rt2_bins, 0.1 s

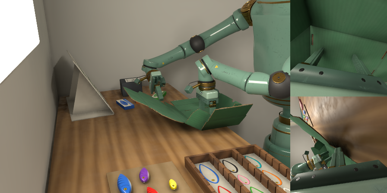R 562 -202 51, 1 81 -58, -1 -58 -81, 0. L 439 29 15, 0 0 -100, -3 -100 0, 89. Base. Camera 946 1110 466, -22 -93 -28, -97 25 -7

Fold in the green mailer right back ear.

0 124 133 124 128 127 128 255 128 128 128 128 128 128 47 128 128 128
